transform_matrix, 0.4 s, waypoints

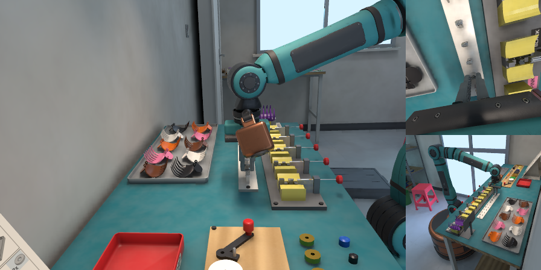R 490 -115 40, 0 0 -100, -91 41 0, 13. Camera 826 580 365, -29 -91 -29, -95 32 -5
matrix: -0.409 -0.913 0.001 0.490 -0.913 0.409 0.003 -0.115 -0.003 0.001 -1.000 0.040; gripper: 0.013

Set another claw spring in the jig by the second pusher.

matrix: -0.417 -0.909 0.002 0.486 -0.909 0.417 0.002 -0.114 -0.002 -0.001 -1.000 0.067; gripper: 0.010
